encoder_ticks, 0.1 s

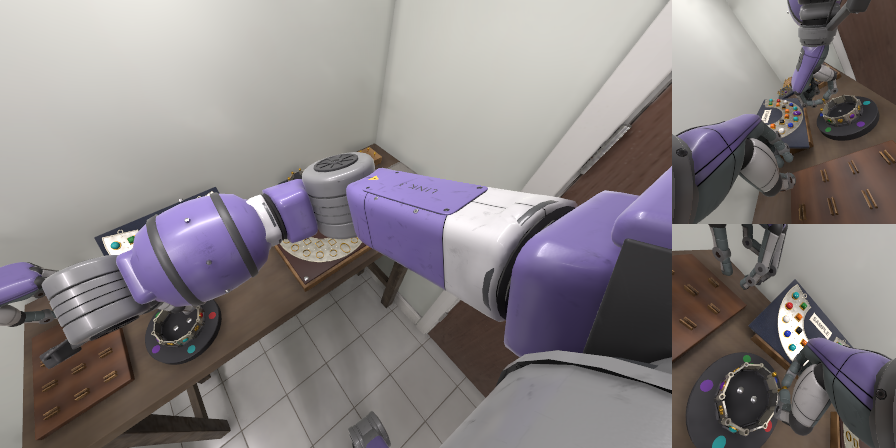R joints 90 4 -89 95 33 -100 82, 455 75 45, -11 -21 -97, 99 0 -11, 0, tips 17 35 106, 19 54 107, 7 45 65, -10 42 58. L joints 83 58 -68 78 121 -56 -72, 538 245 74, 7 -19 -98, -31 93 -20, 16, tips 15 -31 124, 24 -61 125, 6 -62 125, -10 -40 66. Torso joints 430. Base. Head -34 52. Camera 149 -42 506, 51 -34 -79, -56 -83 0
3076,2097,1030,3125,2424,906,2986,0,17,35,106,19,54,107,7,45,65,-10,42,58,2996,2707,1271,2933,3426,1407,1231,16,15,-31,124,24,-61,125,6,-62,125,-10,-40,66,430,0,0,2048,1663,2637

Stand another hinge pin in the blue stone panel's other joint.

3075,2097,1029,3124,2424,907,2986,2,17,34,106,19,56,107,7,45,65,-10,42,58,2996,2707,1271,2932,3426,1407,1231,16,15,-31,124,24,-62,126,6,-62,125,-10,-40,66,430,0,0,2048,1664,2637
